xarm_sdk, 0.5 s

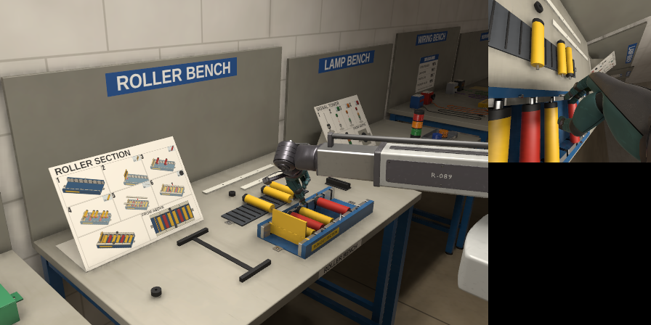R 668 60 93, -29 -33 -90, 76 -65 0, 37, tips 15 22 122, 23 74 123, 6 73 123, -8 32 79, -18 32 70. Base. Camera -115 1110 704, 66 -66 -35, -70 -71 1
arm.set_servo_cartesian([667.7, 60.2, 92.5, -179.8, 26.1, 49.4])
arm.set_gripper_position(337)
arm.move_thumb(15.1, 21.5, 122.3)
arm.move_index(23.4, 73.6, 123.2)
arm.move_middle(6.0, 73.4, 123.3)
arm.move_ring(-8.4, 31.5, 78.5)
arm.move_little(-18.1, 32.0, 70.2)
base.move(0.0, 0.0, 0.0)

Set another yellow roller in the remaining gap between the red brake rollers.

arm.set_servo_cartesian([706.6, 68.4, 92.5, -179.9, 27.6, 83.1])
arm.set_gripper_position(339)
arm.move_thumb(14.9, 20.8, 122.3)
arm.move_index(23.4, 73.5, 123.2)
arm.move_middle(6.1, 73.0, 123.2)
arm.move_ring(-8.4, 31.3, 78.2)
arm.move_little(-17.8, 32.2, 70.6)
base.move(0.0, 0.1, 0.0)
